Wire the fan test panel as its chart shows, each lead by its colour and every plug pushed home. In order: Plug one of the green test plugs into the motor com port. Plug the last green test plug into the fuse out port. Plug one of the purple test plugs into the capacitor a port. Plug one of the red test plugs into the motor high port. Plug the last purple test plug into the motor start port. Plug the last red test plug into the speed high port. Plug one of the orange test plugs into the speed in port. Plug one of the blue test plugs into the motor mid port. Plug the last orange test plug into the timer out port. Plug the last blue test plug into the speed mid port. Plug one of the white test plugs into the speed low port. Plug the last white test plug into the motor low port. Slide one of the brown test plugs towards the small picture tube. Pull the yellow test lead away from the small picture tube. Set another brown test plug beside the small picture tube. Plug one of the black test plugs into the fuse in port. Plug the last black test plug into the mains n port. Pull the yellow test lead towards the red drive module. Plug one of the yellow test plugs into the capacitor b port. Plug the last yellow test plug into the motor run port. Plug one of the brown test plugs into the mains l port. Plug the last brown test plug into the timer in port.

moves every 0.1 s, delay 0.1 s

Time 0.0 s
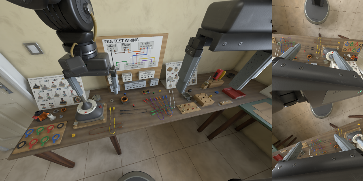C542 R538532290500600500400500493110e600475278 L468556311500600500400500493110e407485290

hold
R500498500 L500498500
R500493500e500493500 L500493500e500493500
R500487500e500486501 L500487500e500486500
R500480500e500480501 L500480499e500480500
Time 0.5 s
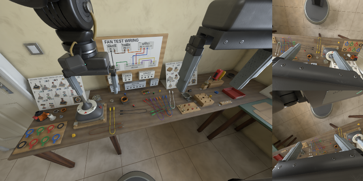C542 R538532290500600500400500494110e600476277 L468555311500600500400500493110e408485289

R500475499e499477498 L500475499e500477499
R500471499e498474494 L500471500e501475497
R500474500e499475496 L500474500e501476499
R500477500e500477500 L500477500e500477500
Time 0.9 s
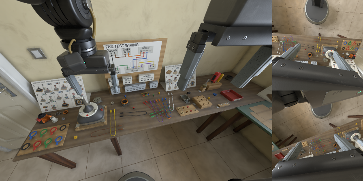C542 R538530290500600500400500494110e600476277 L468554311500600500400500493110e408485289

R500479500e500478502 L500479500e500478501
R500478501e500478501 L500479501e500478500
R500478500e500478501 L500478500e500478500
R500477499e500477499 L500477499e500477500
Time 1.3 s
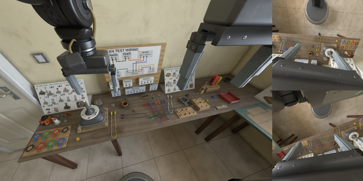C542 R538531290500600500400500494110e600476276 L468554311500600500400500493110e408485289

R500478499e500478500 L500477499e500478500
R500478500e500478500 L500478499e500478500
R500478500e500478500 L500478500e500478500
R500477500e500477500 L500478501e500477500
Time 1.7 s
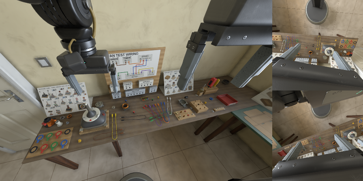C542 R538531290500600500400500493110e600474277 L468554311500600500400500493110e408484289

R500480500e501479503 L500480501e500479501
R500484500e502481506 L500484500e499481503
R500491500e502488505 L500490499e499488503
hold
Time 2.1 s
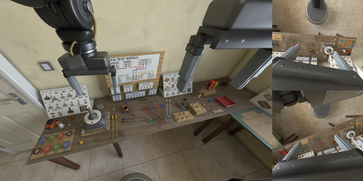C542 R538532290500600500400500493110e600476277 L468556311500600500400500493110e408485289

hold
R500499500
hold
hold
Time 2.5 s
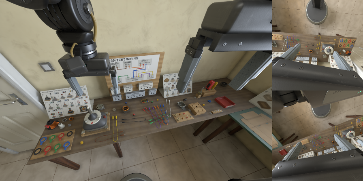C542 R538532290500600500400500493110e601475278 L468556311500600500400500493110e407485290

hold
B500500494
B500500481
B500500465
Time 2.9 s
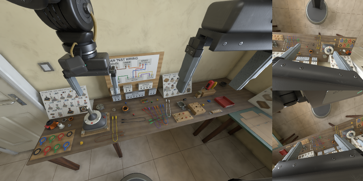C542 R538532290500600500400500493110e601475278 L468556311500600500400500493110e408485290

L502500500 B500500452
B500500441
R503500499 L503500500 B500500432
L502499500 B500500425
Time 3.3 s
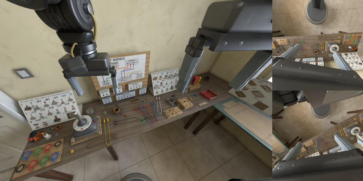C542 R538532290500600500400500493110e599475280 L468556311500600500400500493110e406485287

B500500423
B500500424
B500500428
B500500434
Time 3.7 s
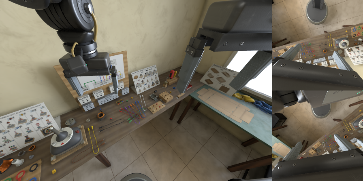C542 R538532290500600500400500493110e599475280 L468556311500600500400500493110e406485287

B500500443
B500500455
B500500470
L498500499 B500500484
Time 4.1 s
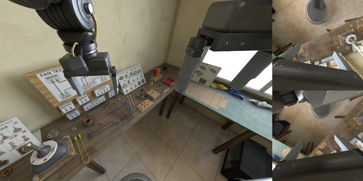C542 R538532290500600500400500493110e599475279 L468556311500600500400500493110e407485289

L497500499 B505500496
B517500501
R498500502 B533500501
L499502507 B547500501
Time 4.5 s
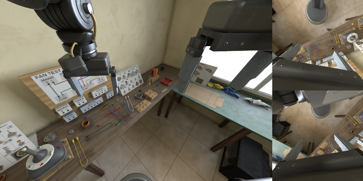C541 R538532290500600501400500493110e601476279 L468555311500600501400500493110e408485291

B556500501
B560500500
B560500500
B554500500
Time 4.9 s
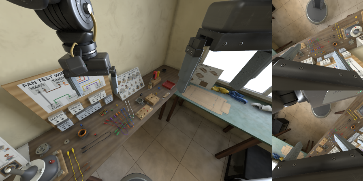C542 R538533290500600500400500493110e601475273 L468556311500600500400500493110e408485285

B544500500
B529500500
B514500501
B505500506
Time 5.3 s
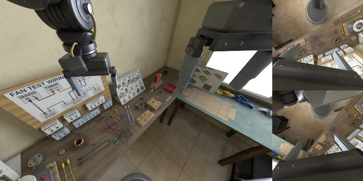C542 R538532290500600499400500493110e601475275 L468556311500600499400500493110e408485287

B504500516
B509500530
R497500502 B515501543
L496502506 B520501555
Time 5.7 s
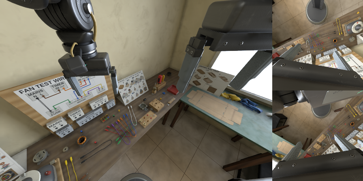C542 R538532290499600500400499493110e600476280 L467555311500600500400500493110e407485292

B523501563
B525502570
B527502577
B528502579
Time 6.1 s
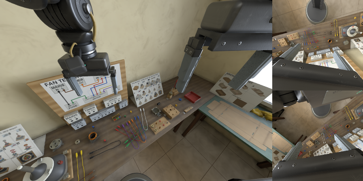C542 R538532290500600500400500493110e602475272 L467556310500600500400500493110e409485290

B528502579
B528502579
B527502575
B525502570
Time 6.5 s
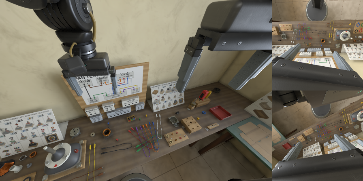C542 R538532290500600500400500493110e602475274 L467556311500600500400500493110e409485291

B522502563
B518501552
B515501541
B510501529
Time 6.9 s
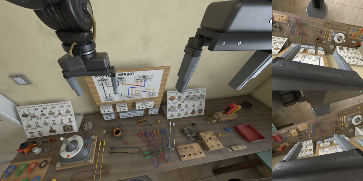C542 R538532290500600500400500493110e602475275 L467556311500600500400500493110e409485289

B506501517
R503500499 L503500500
hold
hold
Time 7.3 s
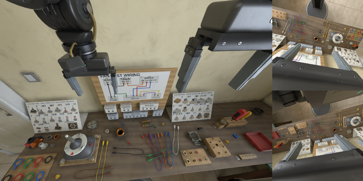C542 R538532290500600500400500493110e601475278 L467556311500600500400500493110e408485289

hold
hold
hold
hold
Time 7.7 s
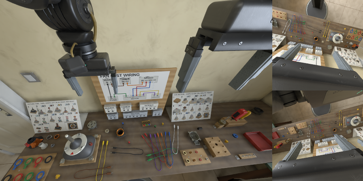C542 R538532290500600500400500493110e600475278 L468556311500600500400500493110e407485290

hold
hold
hold
R498507502500504501460e502502502 L498503500500495500500e498498496 B500500500
